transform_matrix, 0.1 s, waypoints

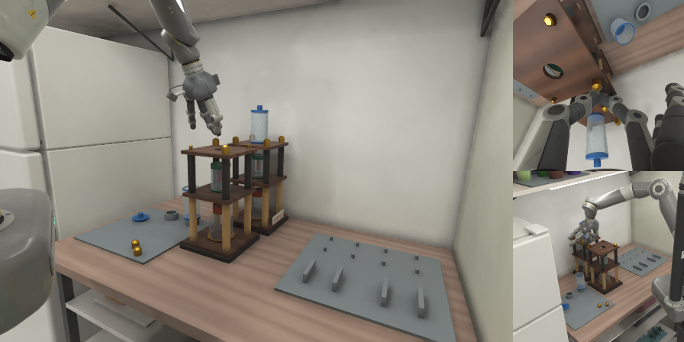R 598 406 355, 38 5 -92, 4 100 7, 0, tips 0 -11 176, 30 115 164, 0 7 178, -30 117 163. Base. Camera 187 -419 417, 56 80 -21, 82 -57 2
matrix: -0.924 0.038 0.381 0.598 0.063 0.997 0.052 0.406 -0.378 0.072 -0.923 0.355; gripper: 0.000; thumb: 0.000 -0.011 0.176; index: 0.030 0.115 0.164; middle: 0.000 0.007 0.178; ring: -0.030 0.117 0.163
base: 0.000 0.000 0.000

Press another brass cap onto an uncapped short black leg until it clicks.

matrix: -0.924 0.039 0.381 0.597 0.063 0.997 0.052 0.406 -0.377 0.072 -0.923 0.355; thumb: 0.000 -0.003 0.172; index: 0.030 0.114 0.165; middle: 0.000 -0.004 0.173; ring: -0.030 0.114 0.165
